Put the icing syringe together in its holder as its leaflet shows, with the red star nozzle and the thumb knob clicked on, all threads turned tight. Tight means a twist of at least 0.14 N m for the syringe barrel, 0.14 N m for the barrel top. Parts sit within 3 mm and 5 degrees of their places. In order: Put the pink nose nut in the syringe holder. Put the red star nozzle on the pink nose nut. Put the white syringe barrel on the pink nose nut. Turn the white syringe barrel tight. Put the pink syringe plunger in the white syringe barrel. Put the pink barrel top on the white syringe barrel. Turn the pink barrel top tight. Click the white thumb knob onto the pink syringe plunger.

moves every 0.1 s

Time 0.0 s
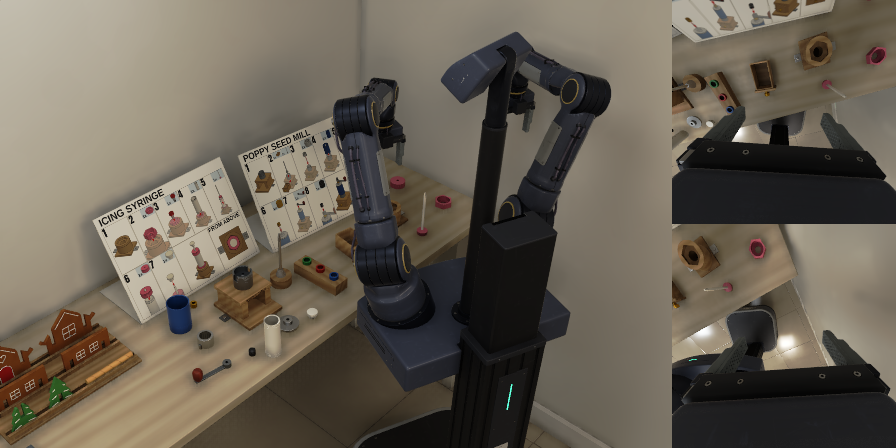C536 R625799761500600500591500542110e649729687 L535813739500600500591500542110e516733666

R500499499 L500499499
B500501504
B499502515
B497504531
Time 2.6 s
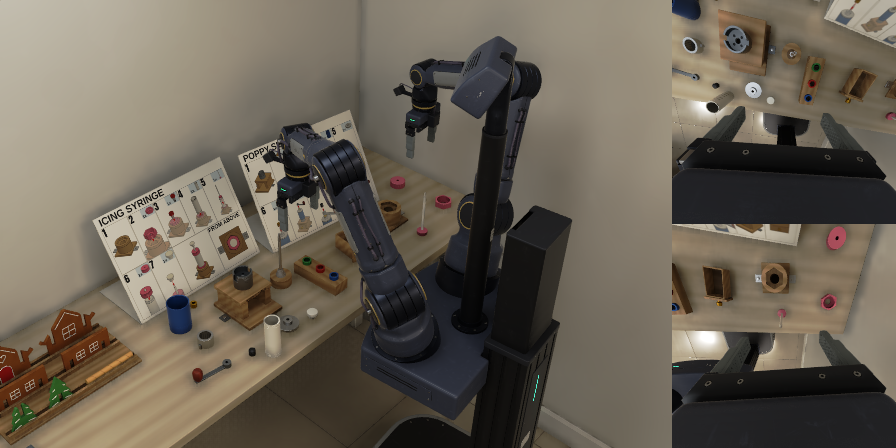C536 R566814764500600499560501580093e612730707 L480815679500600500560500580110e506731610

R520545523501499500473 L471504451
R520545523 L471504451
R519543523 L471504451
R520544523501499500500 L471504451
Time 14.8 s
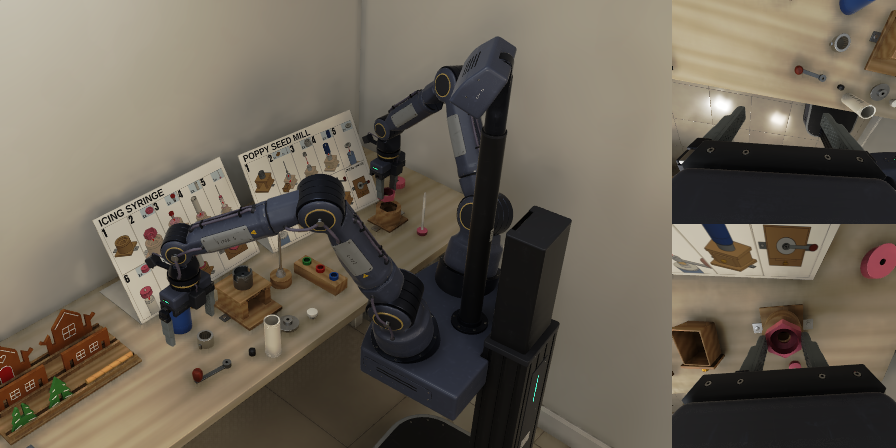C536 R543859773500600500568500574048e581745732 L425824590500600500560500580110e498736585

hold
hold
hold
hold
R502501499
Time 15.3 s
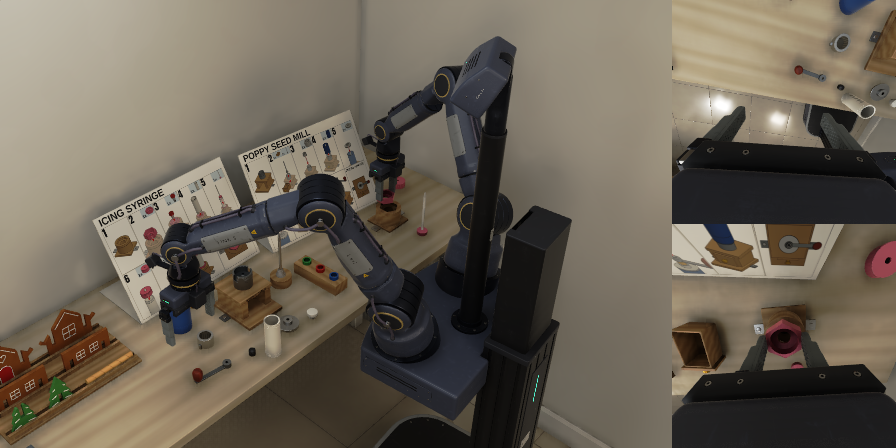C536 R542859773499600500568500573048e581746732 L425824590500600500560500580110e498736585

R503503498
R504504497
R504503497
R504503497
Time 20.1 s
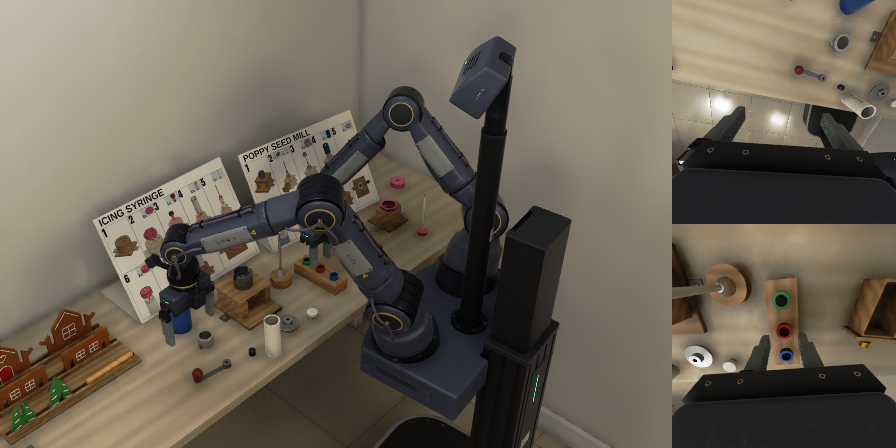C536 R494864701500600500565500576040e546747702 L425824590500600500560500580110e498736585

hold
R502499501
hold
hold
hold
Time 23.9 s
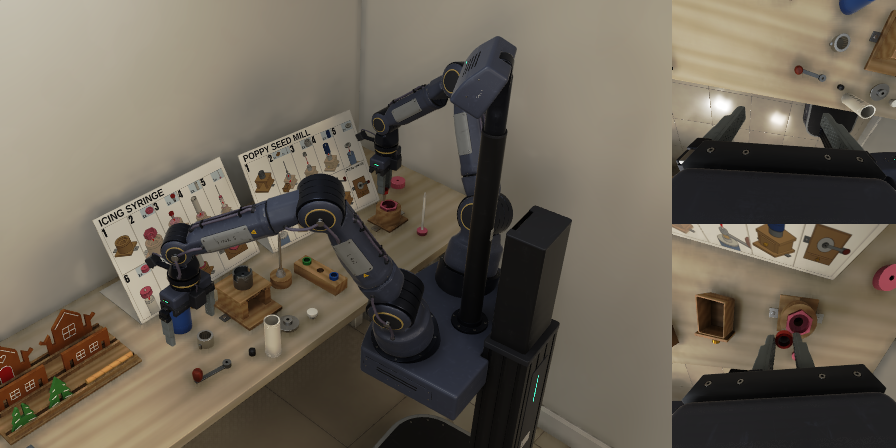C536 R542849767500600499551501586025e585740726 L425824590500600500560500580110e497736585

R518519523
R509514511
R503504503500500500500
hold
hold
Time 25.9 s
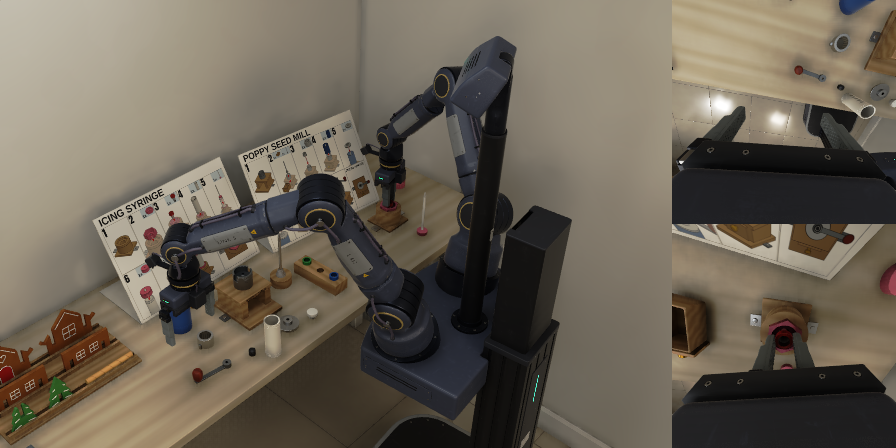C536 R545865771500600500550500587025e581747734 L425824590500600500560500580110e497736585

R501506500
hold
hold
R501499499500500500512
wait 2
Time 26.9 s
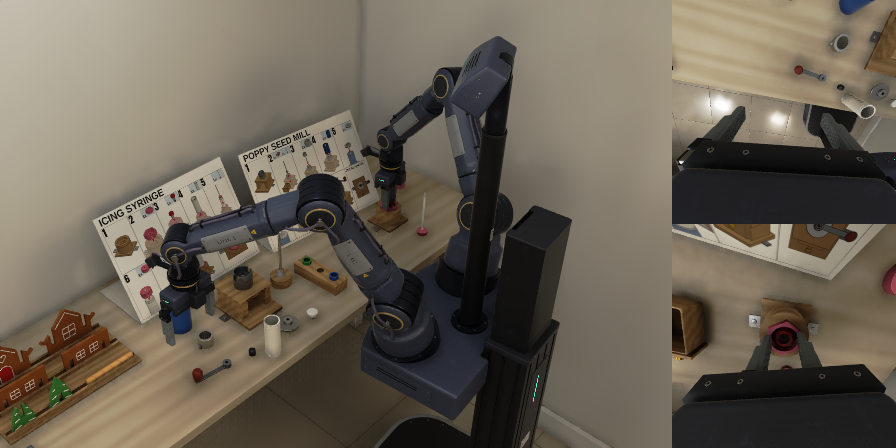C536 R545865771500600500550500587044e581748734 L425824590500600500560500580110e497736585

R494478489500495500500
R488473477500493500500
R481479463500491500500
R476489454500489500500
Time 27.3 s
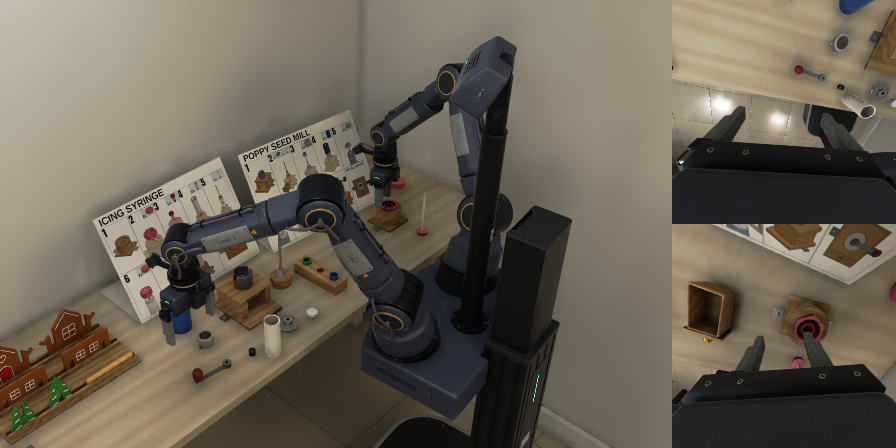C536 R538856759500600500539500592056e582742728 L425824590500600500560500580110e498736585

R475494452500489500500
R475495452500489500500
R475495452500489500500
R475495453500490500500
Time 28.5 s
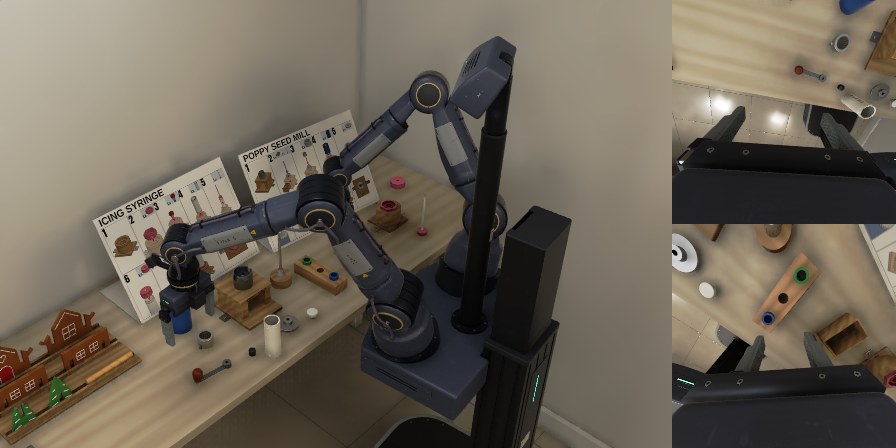C536 R504851698500600500493500600056e562738708 L425824590500600500560500580110e498736585

R475495453500489500500
R475496453499489501500
R475496453499489501500
R475495453500489500500
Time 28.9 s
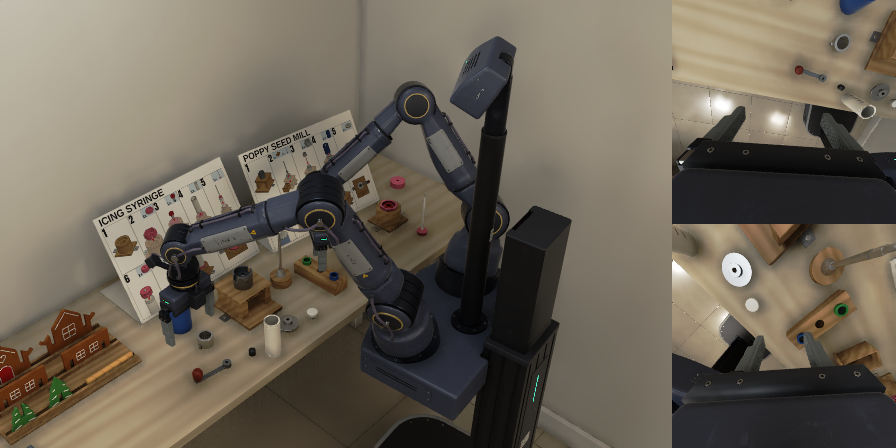C536 R493849679500600500477500597056e552741700 L425824590500600500560500580110e498736585

R475495453500489500500
R475495452500489501500
R475496453500490501500
R476495453500490500500
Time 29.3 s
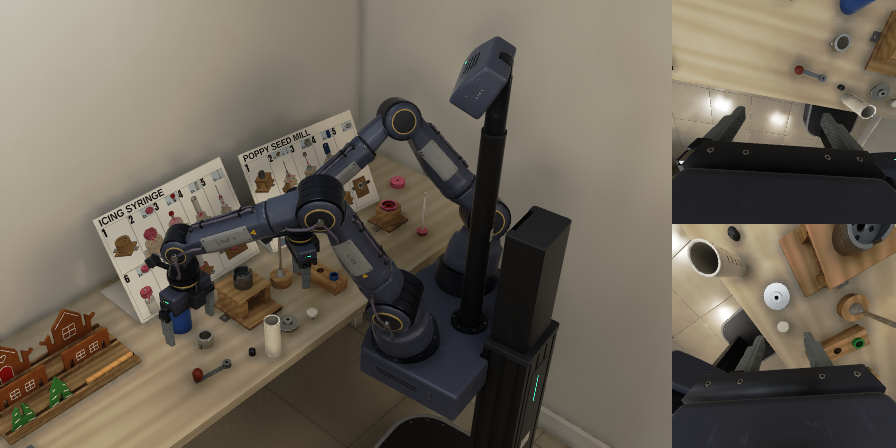C536 R482847658500600500462500592056e542746689 L425824590500600500560500580110e498735585

R475495451499489500500
R475495453499489501500
R475496452500489501500
R478499457500490500500
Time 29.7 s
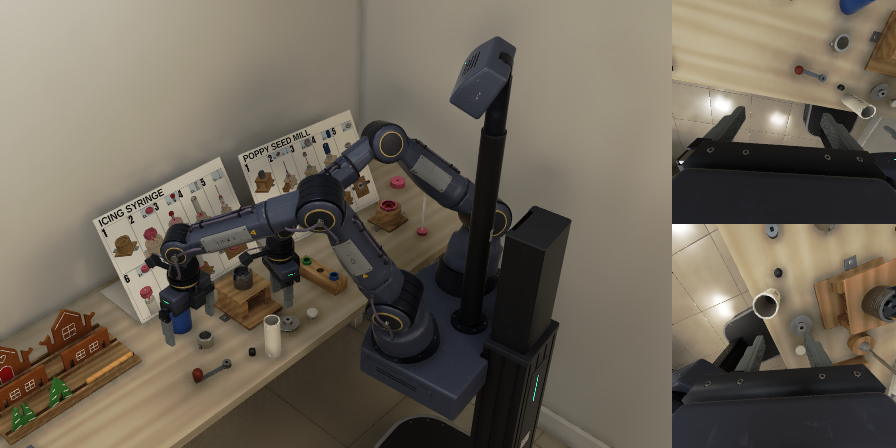C536 R470846638500600500447500585056e533755677 L425824590500600500560500580110e498735585

R482505465500491500500
R489507479500494501500
R496504491
hold
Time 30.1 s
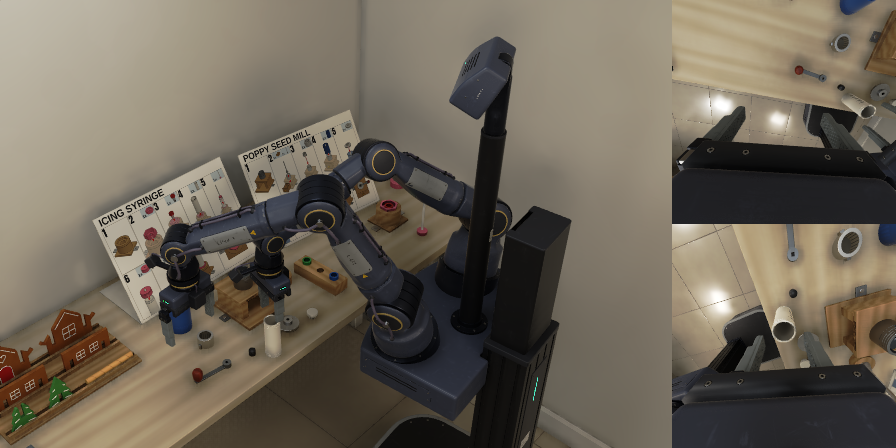C536 R466848630500600500441500581056e529762669 L425824590500600500560500580110e498735585

hold
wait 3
R502499501
hold
R502499501
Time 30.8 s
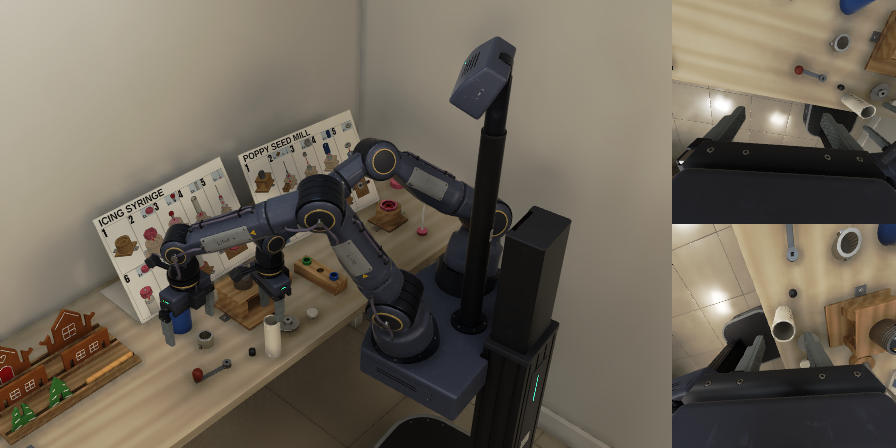C536 R466848630500600500441500581056e529762669 L425824590500600500560500580110e498735585

hold
hold
R500507499
R500515499
R500518499
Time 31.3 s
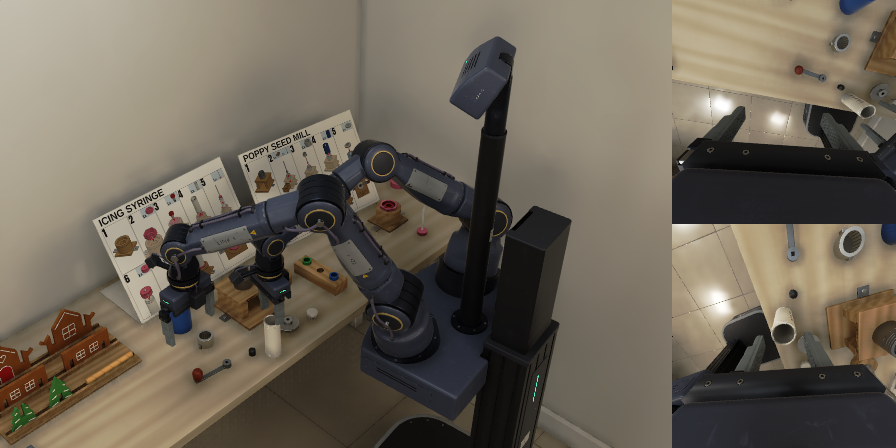C536 R466851630500600500441500581056e528764669 L425824590500600500560500580110e498735585

R501515500
R501514500
R501514500499500500500
R502514500
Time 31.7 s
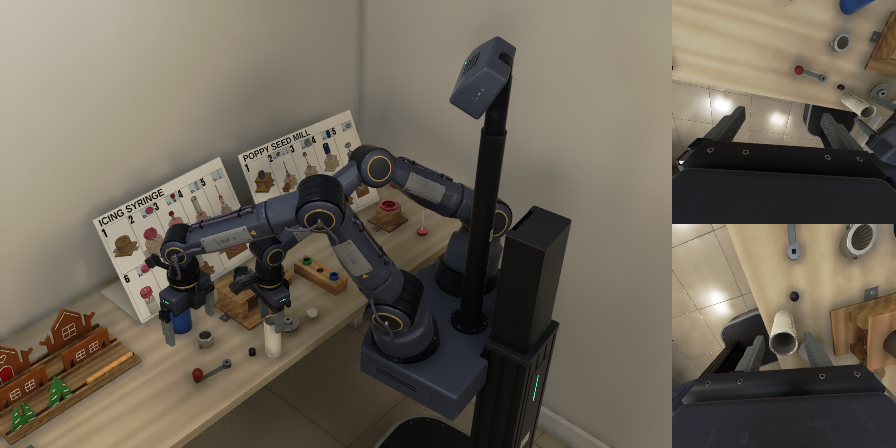C536 R466858630500600500441500581056e526767668 L425824590500600500560500580110e498735585

R502513500
R501510500
R501506500
R501502500
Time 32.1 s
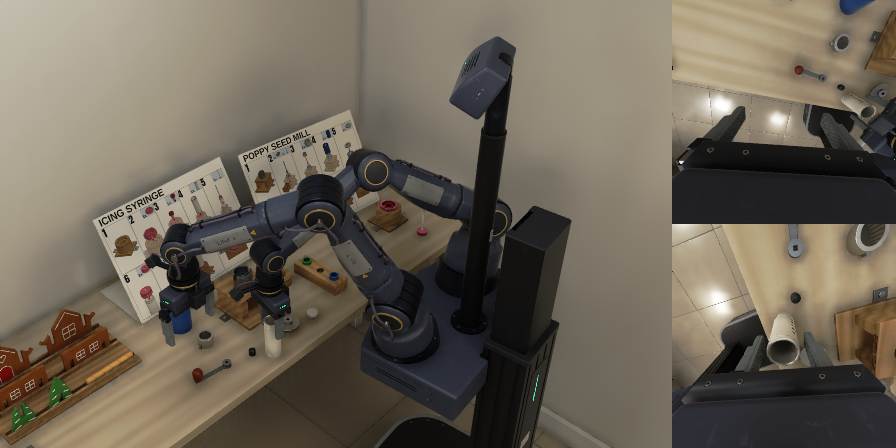C536 R466862630500600500441501581056e525769668 L425824590500600500560500580110e498735585

hold
R502499500500500500460
R502499500500500500460
R501499500500500500460
R501499500
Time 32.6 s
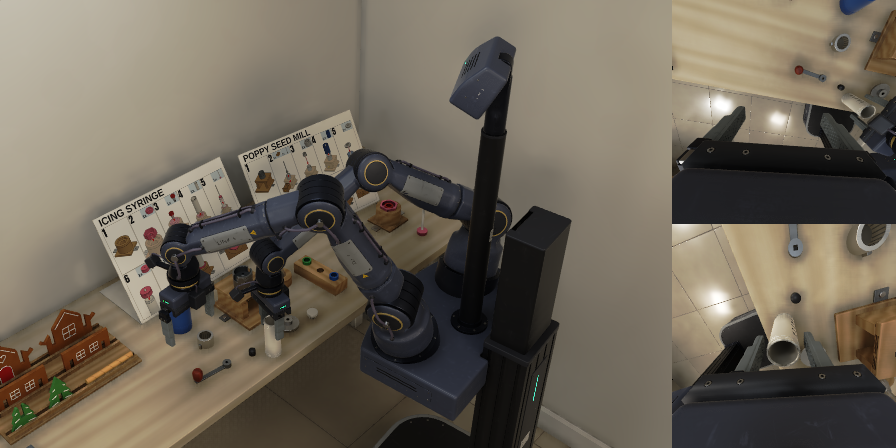C536 R466863630500600500442501581049e525769668 L425824590500600500560500580110e498735585

hold
R502499500500500501460
R501499500500500501490
R501499500500500500490
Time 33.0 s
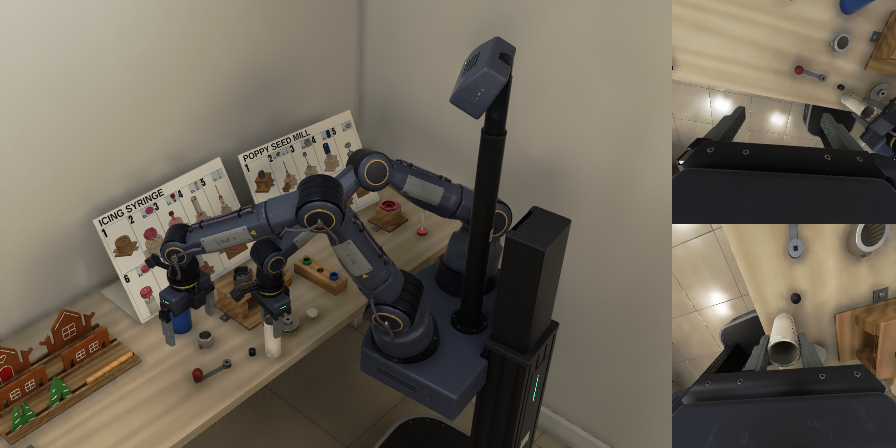C536 R466862630500600500441500581039e525769668 L425824590500600500560500580110e498735585

R501499500500500500490
R502499500500500500500
hold
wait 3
R503481505500497500500
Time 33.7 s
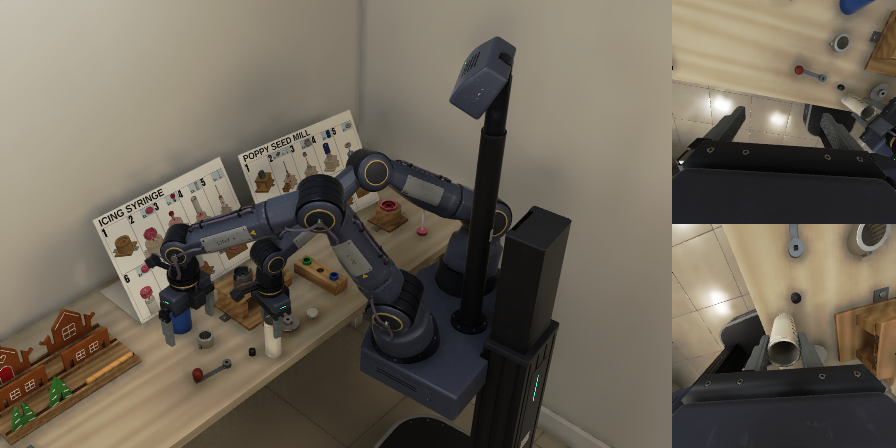C536 R466862630500600500441500581039e525769668 L425824590500600500560500580110e498735585

R506463511500494500500
R513457522500493500500
R520463533500492500500
R524470542500491500500
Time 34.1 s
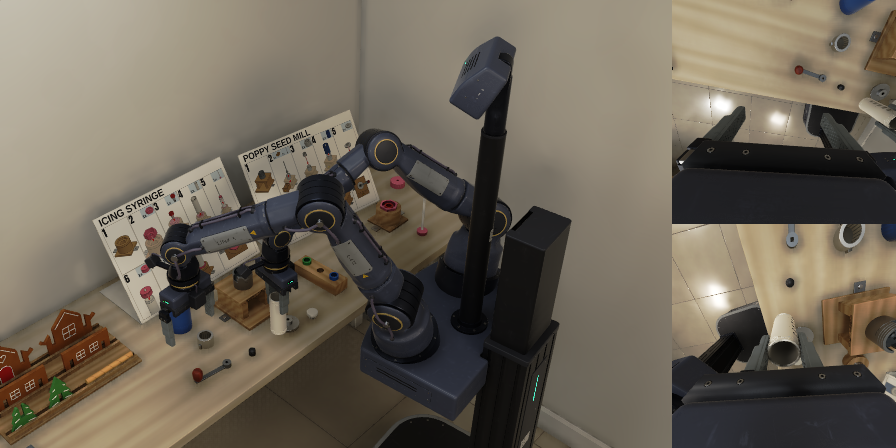C536 R470847638500600500434500575039e532757677 L425824590500600500560500580110e498735585

R527477547500491500500
R528485549501491499500
R528490549501491499500
R529493549500491500500e526486538
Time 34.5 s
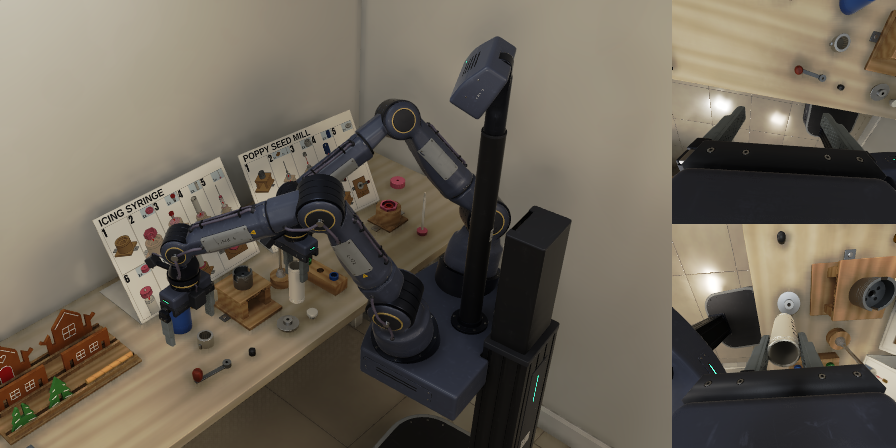C536 R482840658500600500424500565039e543746692 L425824590500600500560500580110e498736585

R529495551500491500500
R529497551500491500500
R529498551500491499500
R529498549500491499500
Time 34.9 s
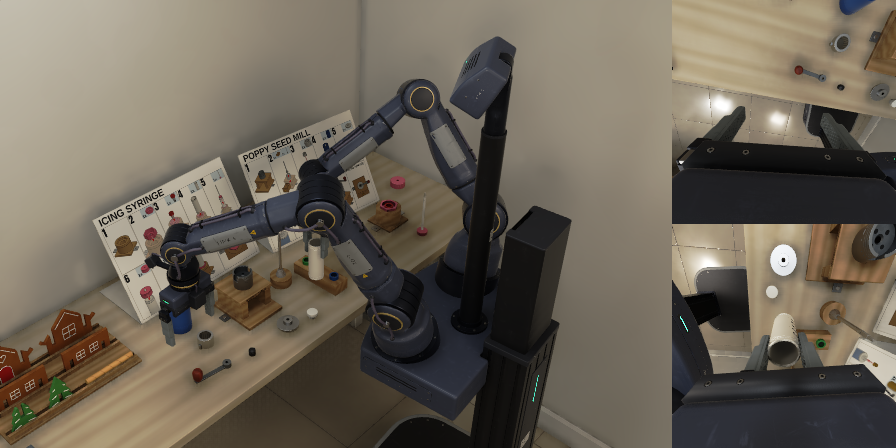C536 R494839680500600500416500554039e556741707 L425824590500600500560500580110e498736585

R529497549501491500500
R529497550501491500500
R529498550500491500500
R529498551500491500500
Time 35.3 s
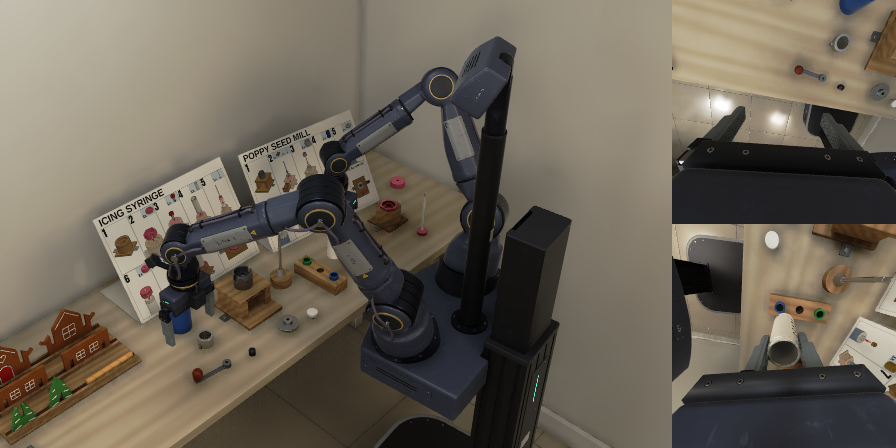C536 R505838701500600500410500543039e571738716 L425824590500600500560500580110e497736585

R529498551500491500500
R529498551500491500500
R529498550500491500500
R529498551501490500500
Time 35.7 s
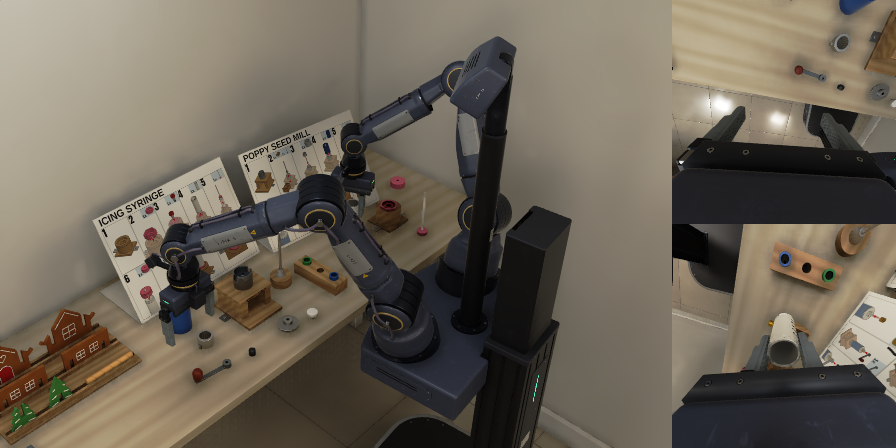C536 R517838722500600499405500530039e584737722 L425824590500600500560500580110e497736585

R529498550501490500500
R529498551501491500500
R529498551500491500500
R529498551500491500500
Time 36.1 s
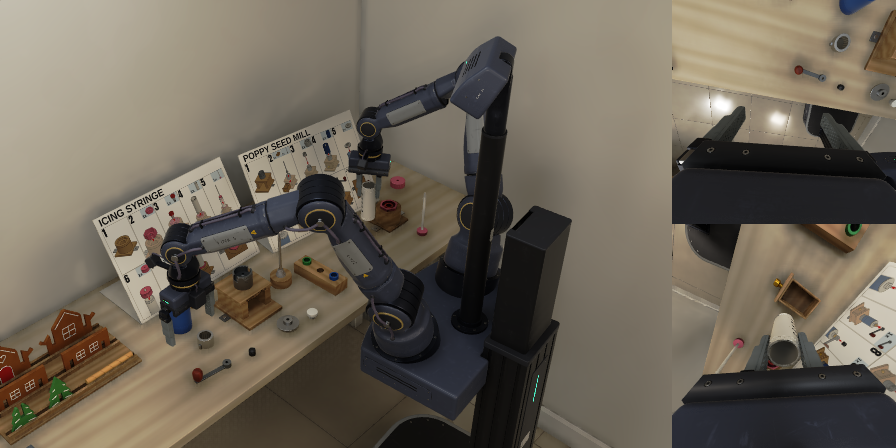C536 R529837744500600500401500517039e594738724 L425824590500600500560500580110e497736585

R529498550500491500500
R529500550501491500500
R528503549501491500500
R521512537500492500500
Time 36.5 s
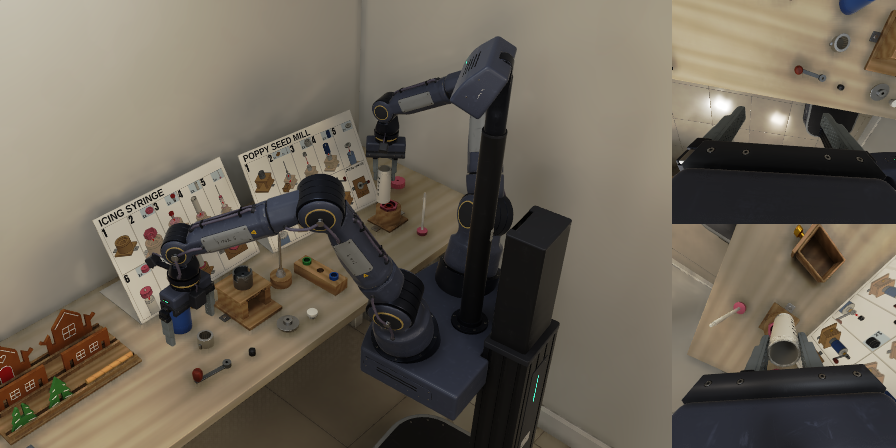C536 R541837765500600500400500504039e599740728 L425824590500600500560500580110e497736585

R514519524500494500500
R507515512501496500500
R503506504
hold
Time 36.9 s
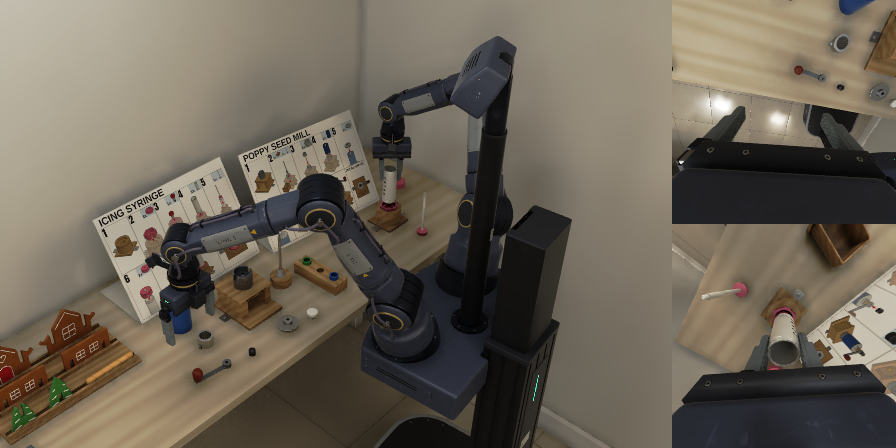C536 R545843772500600500400500497039e598743732 L425824590500600500560500580110e498736585

R501499499
hold
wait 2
R500499498
hold
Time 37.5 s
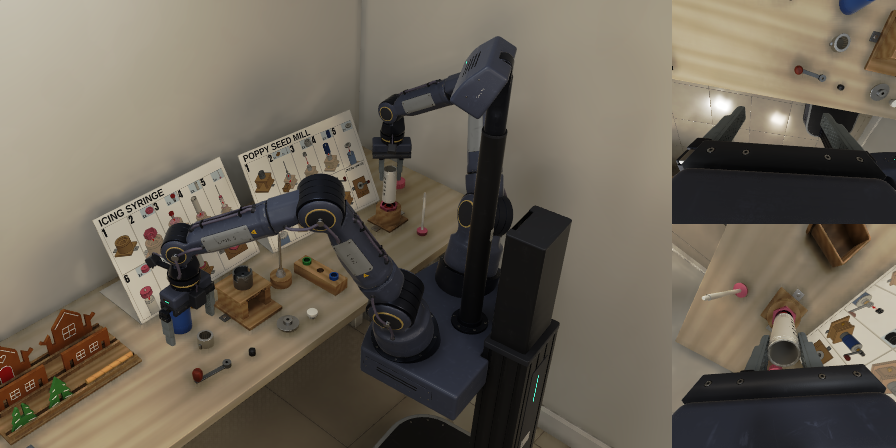C536 R545843771500600500400500498039e598743732 L425824590500600500560500580110e498736585

hold
hold
R501501500
R501503500
R501504499
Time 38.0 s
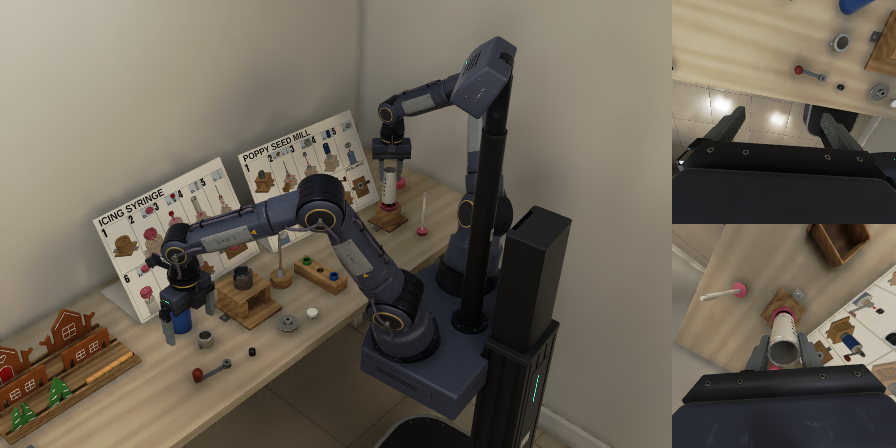C536 R545844771500600500400500498039e598743732 L425824590500600500560500580110e498736585

R501504499
R501505499
R501505499
R501504500
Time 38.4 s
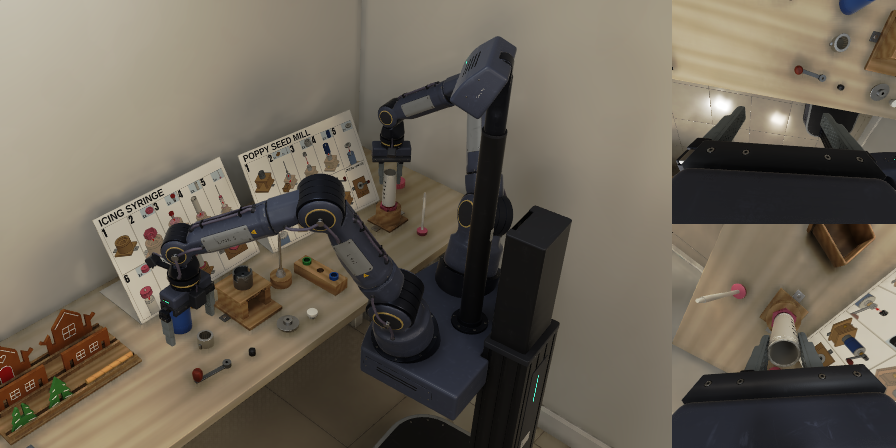C536 R545846771500600500400500498039e598744733 L425824590500600500560500580110e498736585

R501504500
R501504500
R501505499
hold
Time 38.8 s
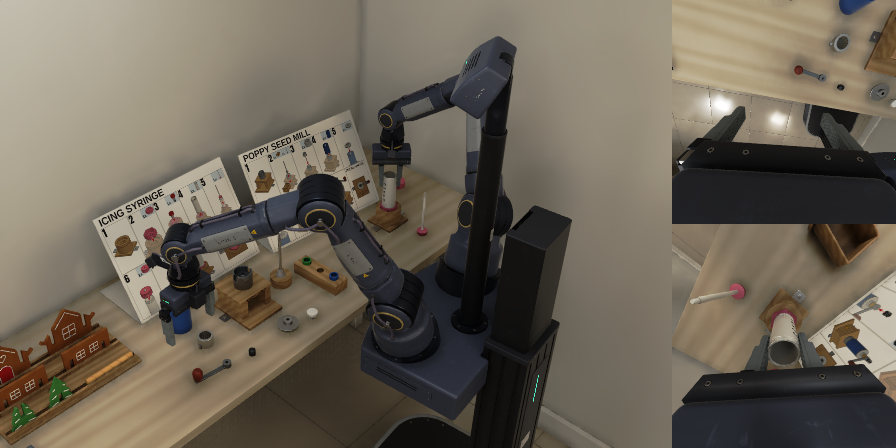C536 R545848771500600500400500498039e597745734 L425824590500600500560500580110e498736585

R501501500
hold
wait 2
R500500499500523500500
R500501499500546500500
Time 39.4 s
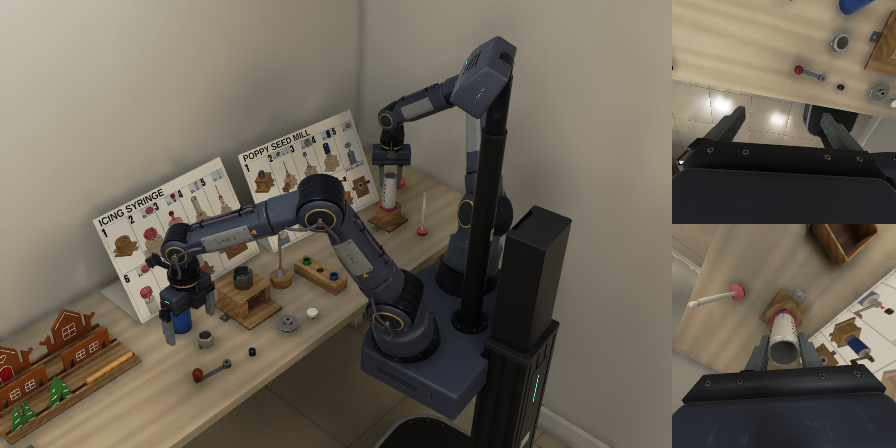C536 R545849771500600500400500509039e596745734 L425824590500600500560500580110e498736585

R500500500500557500500
R500500500500558500500
R500500500500558500500
R500501499500557500500
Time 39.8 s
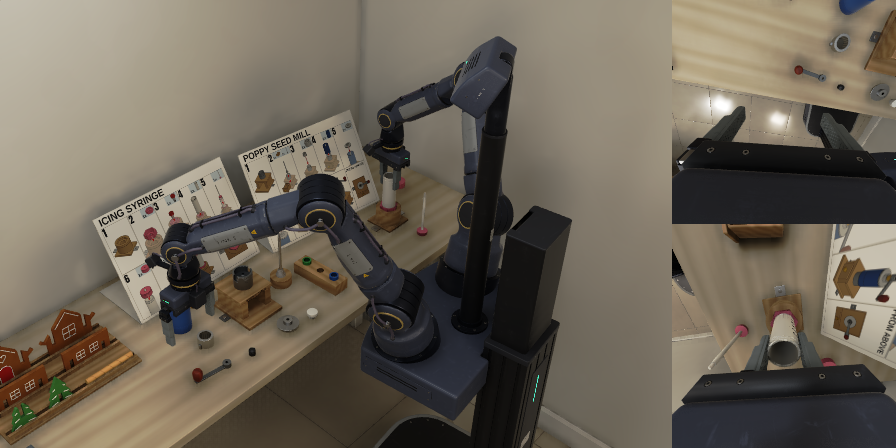C536 R545849771501600500440501580039e592743731 L425824590500600500560500580110e497736585

R501501499500557501500
R501501500501558501500
R500500500500558500500
R500500500500556500500
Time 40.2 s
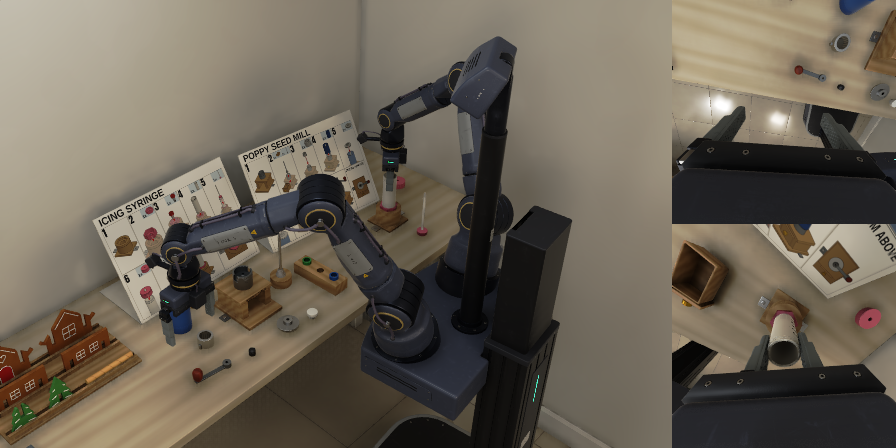C536 R545849771500600500519500598039e588741729 L425824590500600500560500580110e497736585

R500501500501556500500
R501501500501557501500
R501501500501556501500
R500501500501558500500
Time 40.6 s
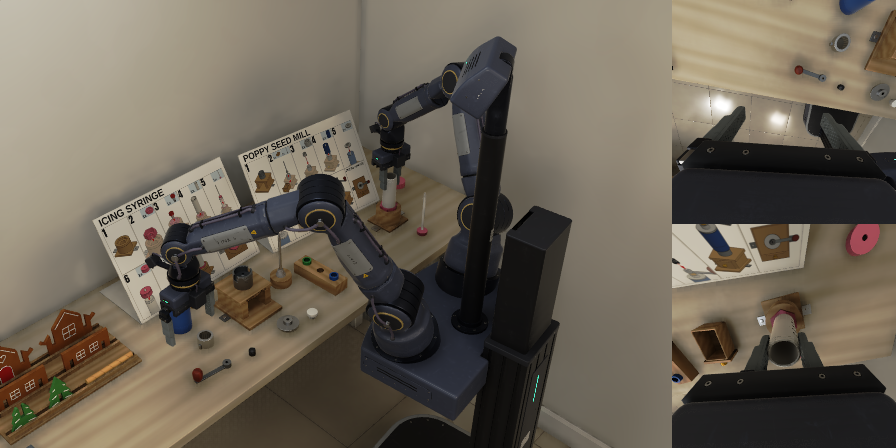C536 R545849771500600500585500553039e584740726 L425824590500600500560500580110e497736585

R500501500500558500500
R501501500500557500500
R501501500501557500500
R501501500501557500500
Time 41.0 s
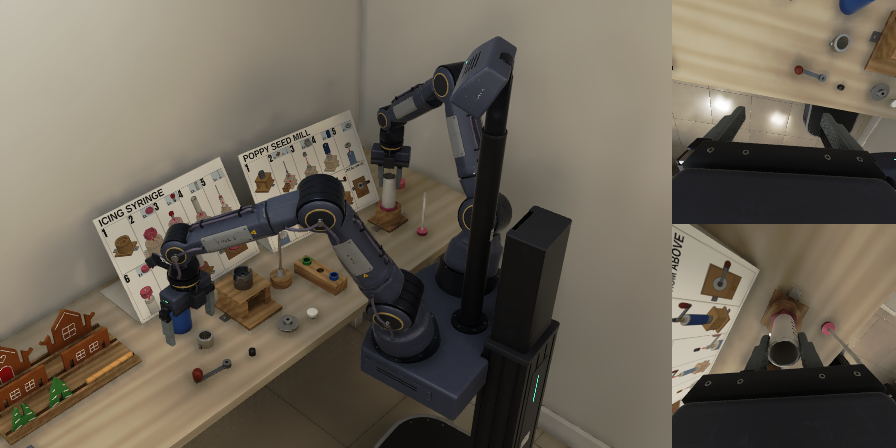C536 R545849771500600500596500471039e578739723 L425824590500600500560500580110e497736585

R501501500501556500500
R501501500501553500500
R501500500501534500500
R501500500500514500500
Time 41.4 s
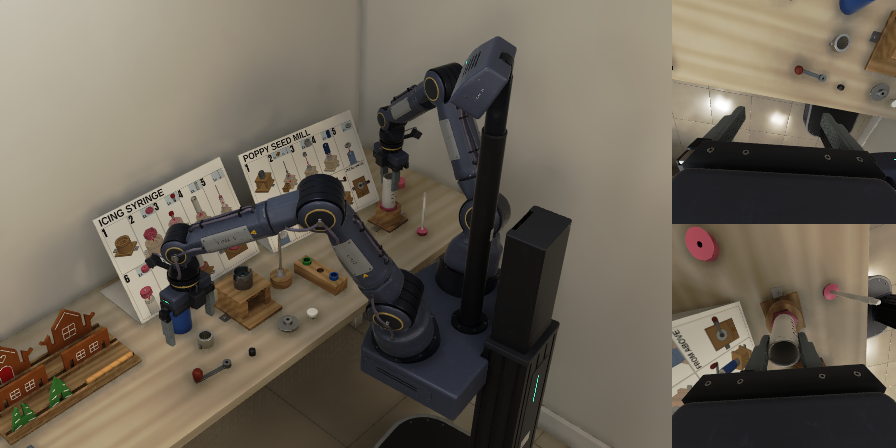C536 R545849771500600500555500417039e573739719 L425824590500600500560500580110e497736585

hold
hold
R501500500501499500510
R501500500501500500509
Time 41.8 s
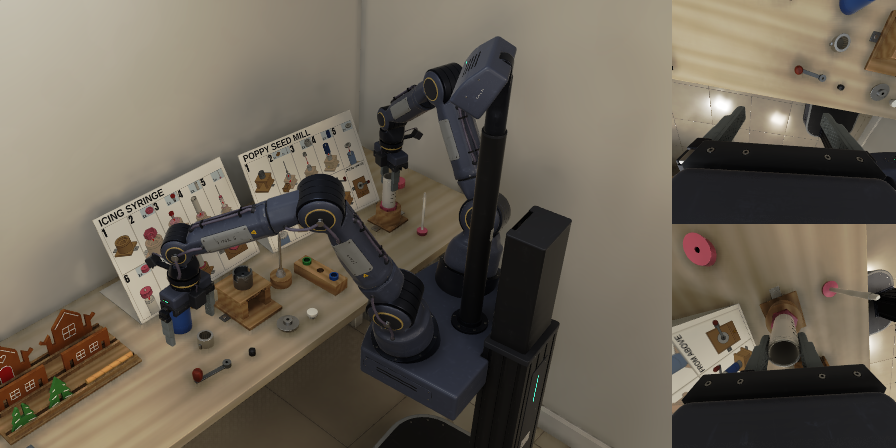C536 R545849771500600500554500416039e573739719 L425824590500600500560500580110e498736585

hold
hold
hold
hold
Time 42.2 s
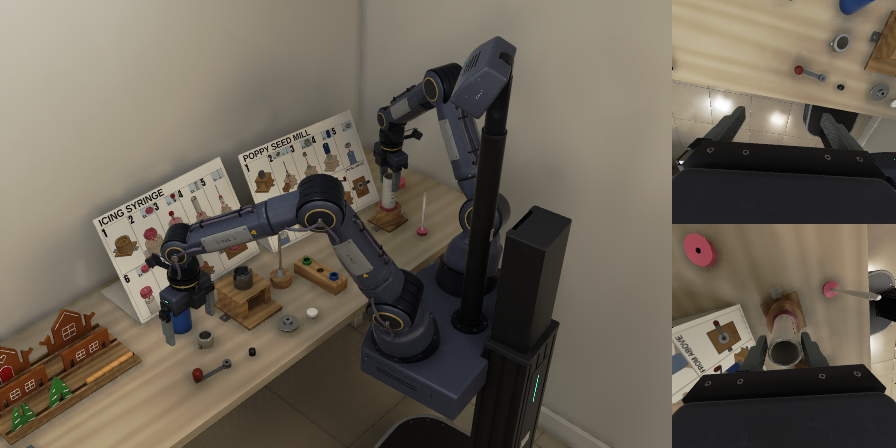C536 R545849771500600500553500415048e573739719 L425824590500600500560500580110e498736585

R501500500500496500500
R501500500500477500500
R501500499500458500500
R502499499499449500500
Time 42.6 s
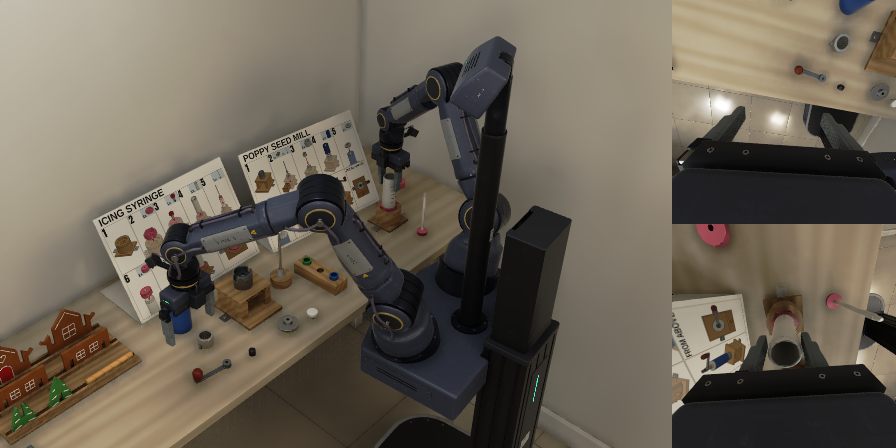C536 R545850771500600501577500436048e575739721 L425824590500600500560500580110e498736585

R501499500499446500500
R501499500500446501500
R501499500500446501500
R501500500500446500500
